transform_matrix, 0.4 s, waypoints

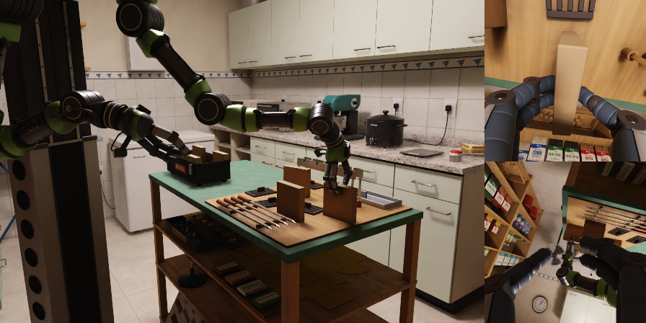R 439 -83 289, 53 59 -60, -84 41 -34, 34, tips 0 -26 146, 12 25 147, -12 25 147. L 710 381 112, 9 -4 -99, 41 91 0, 21, tips 0 20 145, 12 -18 147, -12 -18 147. Base. Camera 962 -774 440, -45 87 -20, 89 46 -2
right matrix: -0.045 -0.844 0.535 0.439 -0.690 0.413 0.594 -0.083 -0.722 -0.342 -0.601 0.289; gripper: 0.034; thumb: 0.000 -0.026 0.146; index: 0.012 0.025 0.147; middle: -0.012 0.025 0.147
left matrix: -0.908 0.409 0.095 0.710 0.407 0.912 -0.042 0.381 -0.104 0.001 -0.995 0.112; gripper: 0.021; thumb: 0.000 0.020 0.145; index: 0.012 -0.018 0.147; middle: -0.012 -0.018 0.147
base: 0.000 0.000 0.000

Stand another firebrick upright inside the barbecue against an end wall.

right matrix: -0.044 -0.844 0.535 0.439 -0.690 0.413 0.595 -0.083 -0.723 -0.343 -0.600 0.289; index: 0.012 0.025 0.146
left matrix: -0.908 0.409 0.095 0.710 0.407 0.913 -0.041 0.382 -0.104 0.001 -0.995 0.123; gripper: 0.004; thumb: 0.000 -0.003 0.135; index: 0.012 -0.001 0.139; middle: -0.012 -0.001 0.139
base: 0.000 0.000 -0.001
